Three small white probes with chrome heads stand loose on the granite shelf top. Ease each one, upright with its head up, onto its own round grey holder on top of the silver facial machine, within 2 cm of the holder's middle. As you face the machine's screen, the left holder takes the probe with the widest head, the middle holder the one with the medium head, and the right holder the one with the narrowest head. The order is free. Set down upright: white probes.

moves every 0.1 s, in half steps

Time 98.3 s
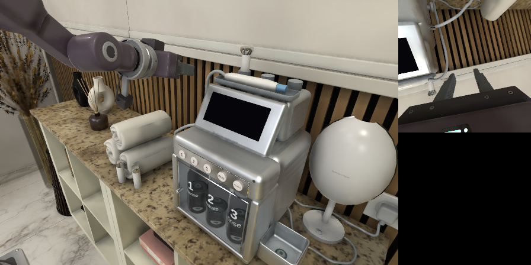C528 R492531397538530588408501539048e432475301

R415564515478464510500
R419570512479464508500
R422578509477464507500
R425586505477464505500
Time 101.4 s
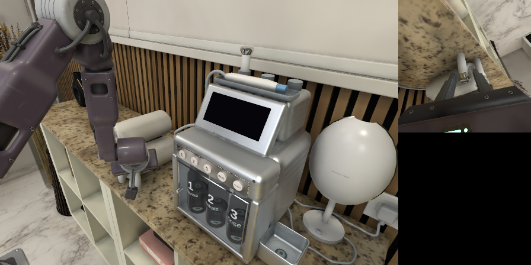C528 R457607393477570567405500467036e461499340

R500500500500500500464
hold
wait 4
R501480498500502500500
R504458495
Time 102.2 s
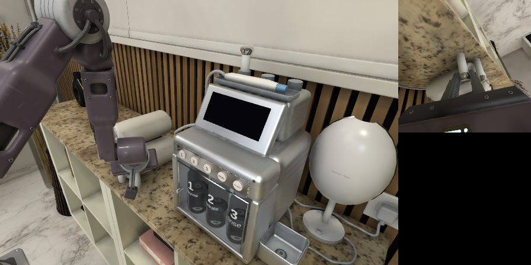C528 R457606393477570567405500468026e461498339

R508428494500506500500e468444444
R511406493500508500500e457434423
R513390492502510501500e452432407
R517388493502510501500e453440403
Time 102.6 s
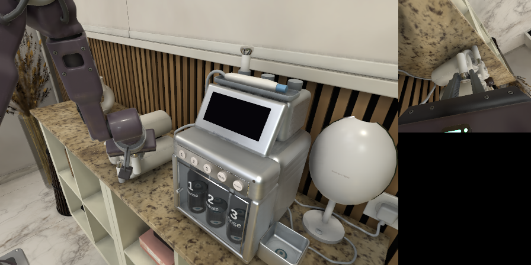C528 R459589392481571568404500473026e453485324

R523386493502512501500e452452407
R530388493502514501500e451462417
R535388494502516501500
R542390494502516501500
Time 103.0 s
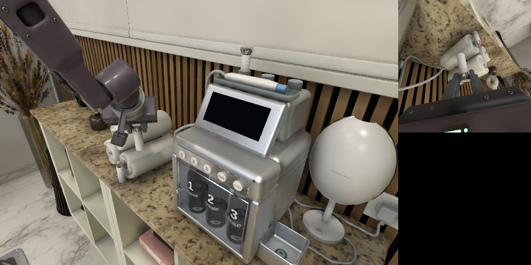C528 R464567390488570570402500482026e442477307

R548392494502518501500
R555394492504520501500
R556396495504522501500
R563398495504524501500
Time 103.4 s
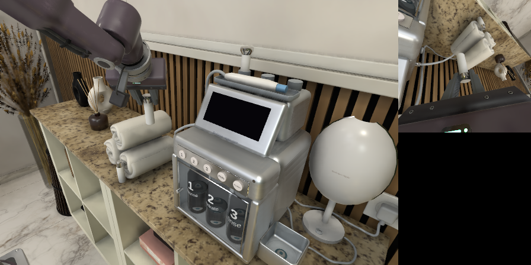C528 R474546388497570572400500496026e435475299

R566402496504526501500
R571404495504526501500
R577408495504526499500
R583410497504528499500
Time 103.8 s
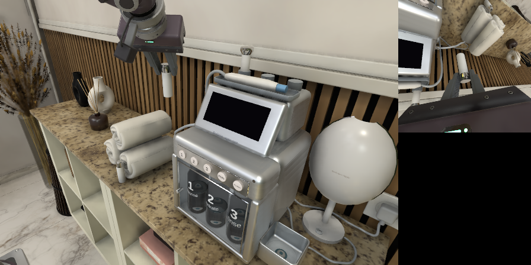C528 R488527387509569572401500513026e435475297

R589418499504528499500
R593426498505530497500
R601434499505532497500
R608444498506532495500
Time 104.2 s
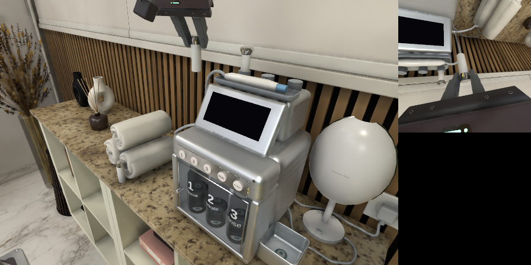C528 R506512387524567570406500533026e441476301

R615458501506532495500
R619472502508534496500
R621490503508532496500
R618504504506530495500
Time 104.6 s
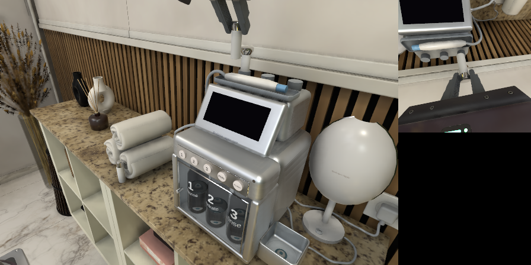C528 R529506387540564565415500552026e452480308

R604520508506526495500
R582532513504520495500
R555536513503512497500
R530530512
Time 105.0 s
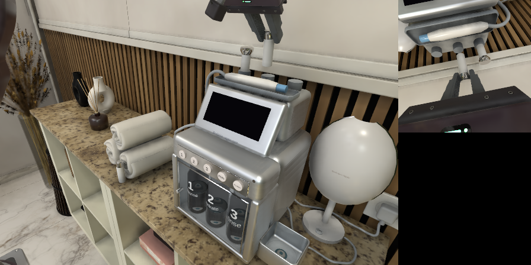C528 R546511388550562561423500564026e461485315

R512520508
hold
R499502502
R500500500
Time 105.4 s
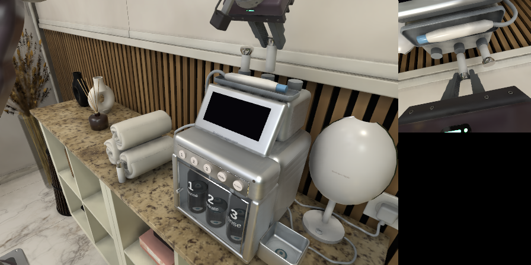C528 R547513389551561561423500564026e462486315

hold
hold
R496502499
R496504499
R496506499
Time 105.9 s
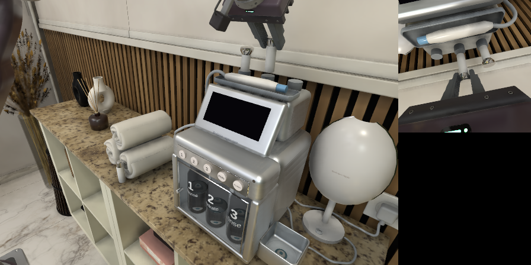C528 R547514389551561561423500564026e461485315

R499506497
R497506495
R497506495
R498506499497500503500
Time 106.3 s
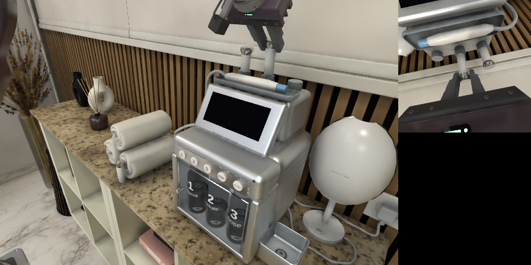C528 R547515389550561561423500564026e461485314

R502508501494502505500
R503510503492500506500e509512524
R505512504492500506500
R505512506492500504500
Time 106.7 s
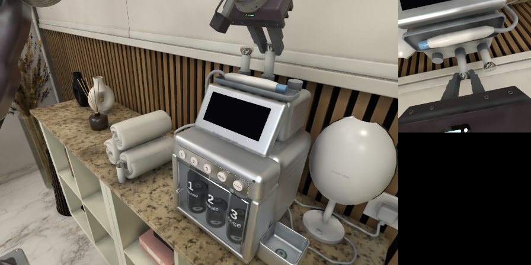C528 R547517389548566558423500564026e463487318

R503514503494500505500
R503512503494500505500
R503512503494500505500e510514522
R501512503e500510519
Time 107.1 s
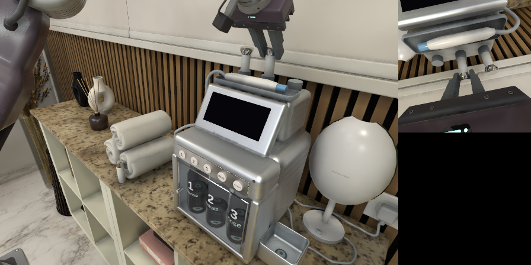C528 R548519390546570555423500564026e465490321

R501512503
R500508500
hold
hold
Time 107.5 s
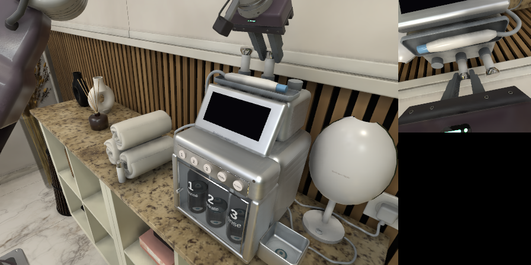C528 R548521390546570555423500564026e464490322

R500500500
hold
R500500500500500500519
hold
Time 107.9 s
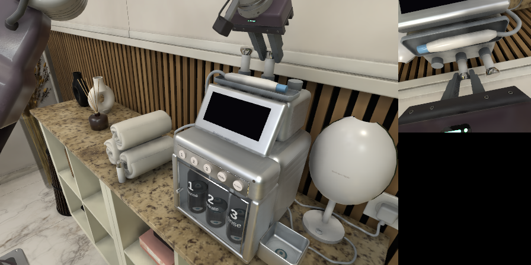C528 R548521390546570555423500564026e464490322

hold
hold
hold
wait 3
R489492488
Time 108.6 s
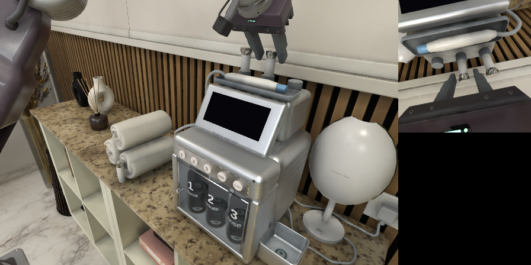C528 R548521390546570555423500564045e464490322

R476482471
R452468453499498502500
R433462445499494502500
R416470461497482501500
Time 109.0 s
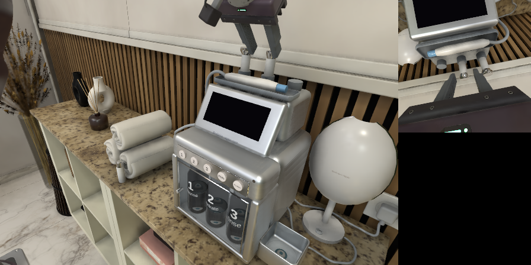C528 R539516382545570556422500563045e456483315

R408488485497472501497
R404504511497464501500
R404516526497460503500
R399528535495460503500
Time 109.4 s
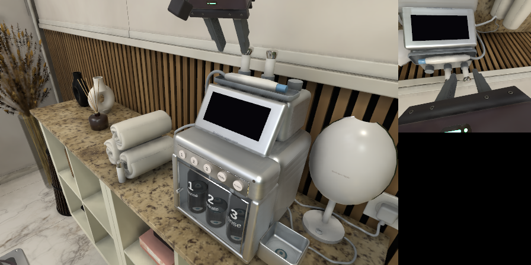C528 R521515382532571563411501545042e447478308

R392536535495462503500
R392544535495466503500
R394550531497472503500
R397558528497480503500
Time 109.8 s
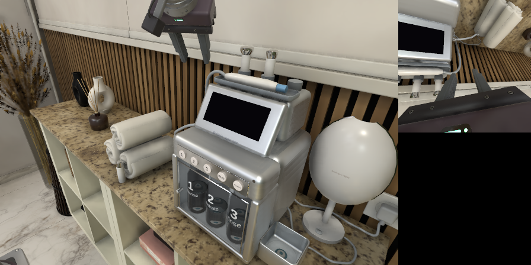C528 R500524389517573567403501524042e440476305

R400564523497486501497
R408570519496494501500
R413574516496502501500
R418580514497508503500
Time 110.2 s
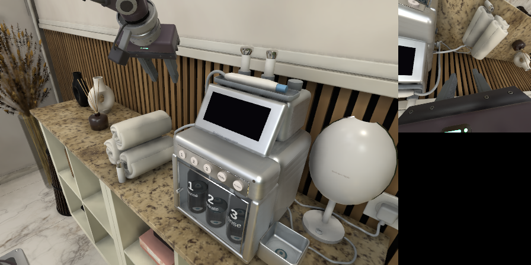C528 R482537394513574566402501519042e434475301

R421586511497514503496
R429588507497520501500
R431588505497522501500
R448574500497518501500
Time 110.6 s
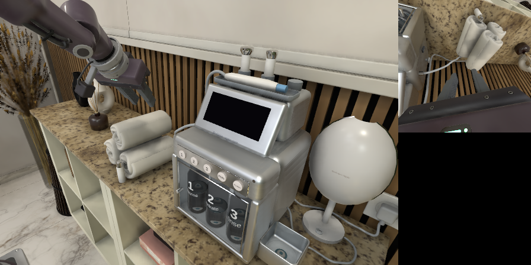C528 R467554396520575563405500531038e432475302

R465556497498514499500e516504516
R473546498498512499500e527504513
R477540501500510500500e531506516
R468548502499512502500
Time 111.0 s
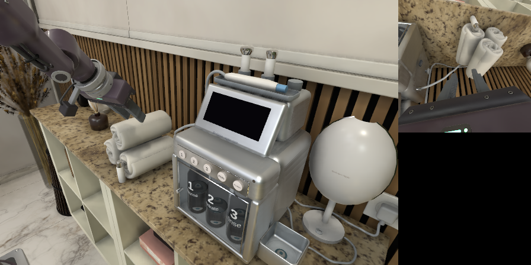C528 R461564395526575560408501540038e435476305

R453570504499516502500
R442590503499520502500
R440598504497522501500
R447594502497522501500
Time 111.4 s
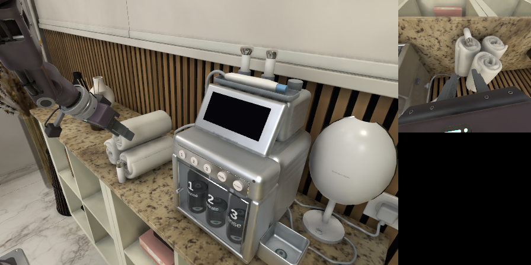C528 R451580396533576556414500551038e442481321

R453588502497518501500
R464574501500514500500
R474556502500510500500
R485534501
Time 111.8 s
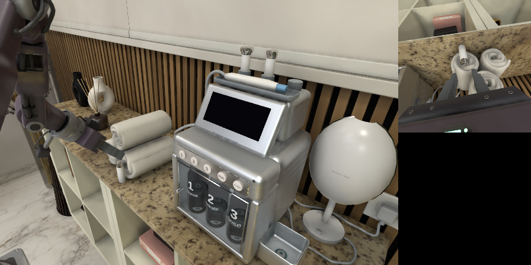C528 R443595397539576551420500561038e443491340

R494516500499502502500
hold
hold
hold
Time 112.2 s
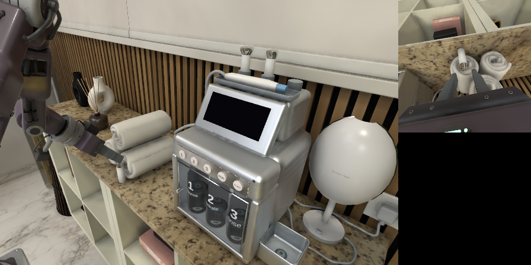C528 R442597397539577551421500561038e443493342

R501518503
R503536505500502500500
R505552510498504499500
R507556511
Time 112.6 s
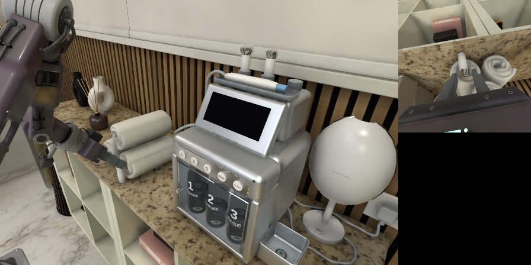C528 R443605398540577549422501563038e445498347

R507550511
R506538508
R505522506
hold
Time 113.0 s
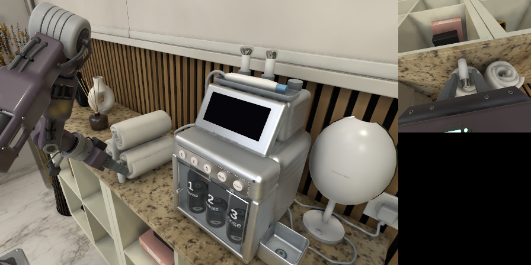C528 R444612399540577549422501563038e448506354

hold
R498500499499500502462
hold
R500500500
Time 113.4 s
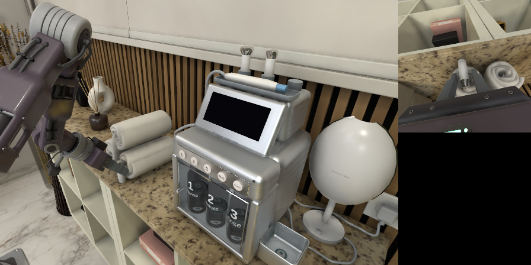C528 R444612399540577549422500563038e448506354

hold
hold
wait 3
R504480495500502500500e488478486
R506456489500504500500
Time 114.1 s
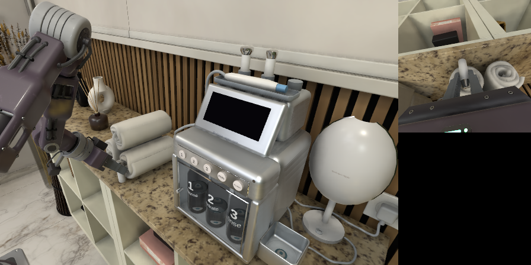C528 R444612399540577549422500563022e447505353

R510422482500508500500
R515400478501510498500
R523384474501512498500
R527384475501512498500
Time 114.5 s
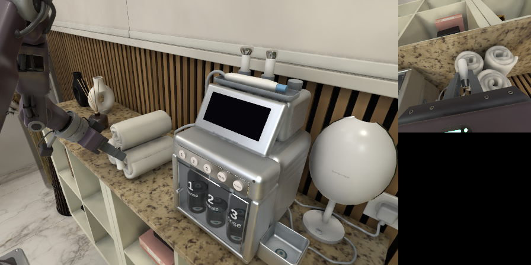C528 R447593395543577547426500567022e442489336

R536384478501516498500
R544386480501518498500
R552388483501518498500
R559390485501520498500
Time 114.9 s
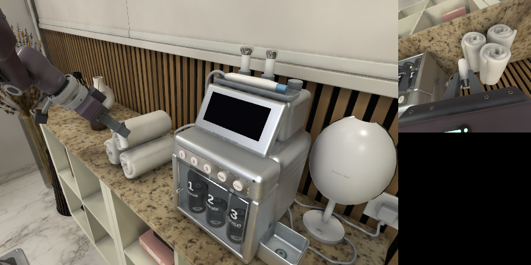C528 R455570391547577542433500575022e434478315

R565394487501520498500
R571396487501522496500
R576400486501520496500
R580402487501520496500
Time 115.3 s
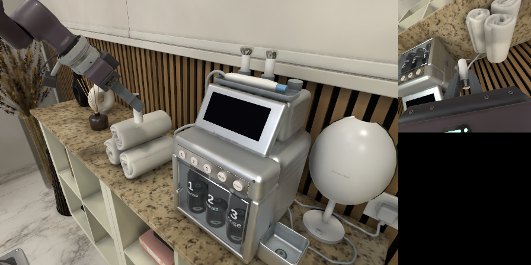C528 R469550388553577536444500583022e430475305

R584404487501518496500
R588408486501518496500
R593412485501516496500
R597418487501514496500
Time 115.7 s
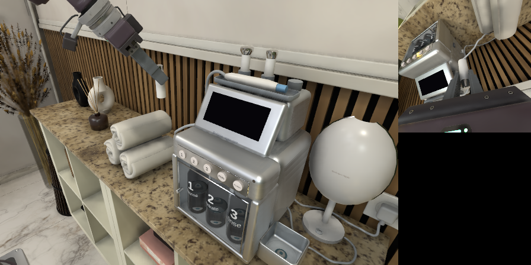C528 R485532386557576531454499589022e432475304

R599424485500512494500
R604430485500512494500
R610436485502510494500
R614446484502506494500
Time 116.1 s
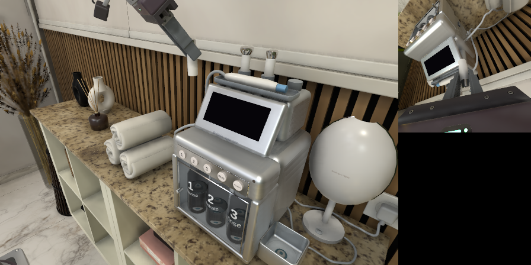C528 R505518383561575526460500592022e438477308

R616454484502502494500
R618464485502500492500
R621476484502498492500
R622486484502494492500
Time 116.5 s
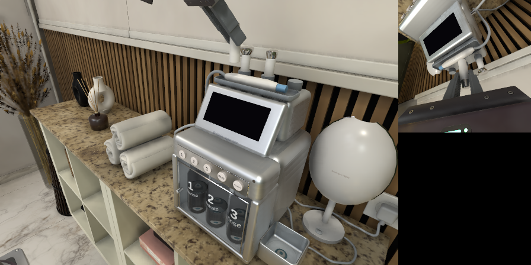C528 R528511380563573527460500592022e449480314

R622498484502492494500
R622508486502490494500
R607522492504490495500
R589532497504492495500
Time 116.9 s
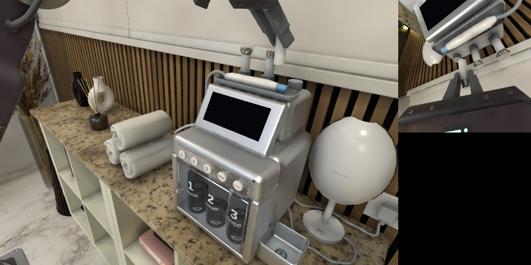C528 R551512377563571532454500589022e464488318

R562534503502494494500
R539532504
R517520505
hold
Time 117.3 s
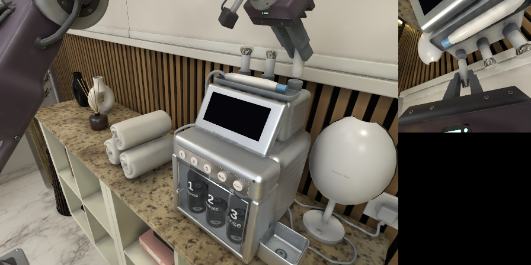C528 R560518377564569535452500588022e470491318

hold
hold
R500504500
R500508500
R501510498
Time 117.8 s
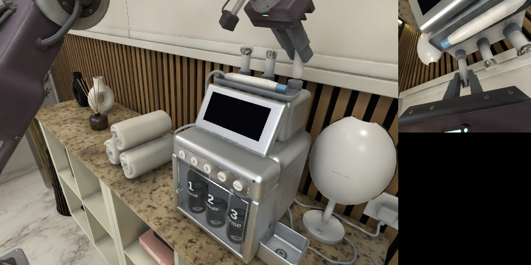C528 R560518378564569535452500588022e469491318

R497508497
R495506496499500502500
R497508497499500504500
R502508501498500506500
